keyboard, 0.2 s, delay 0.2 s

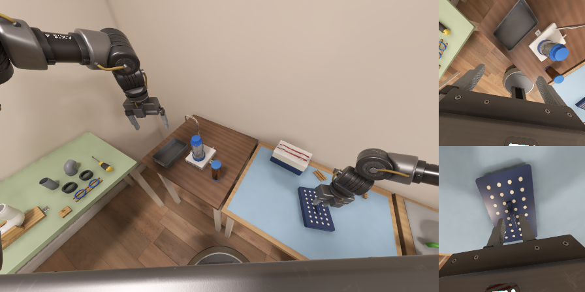R 443 646 233, 0 100 1, 98 0 -17, 30. L -281 404 462, 0 100 0, 100 0 4, 110. Base. Camera 714, 0 75 66, 100 0 0

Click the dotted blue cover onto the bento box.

R> f6
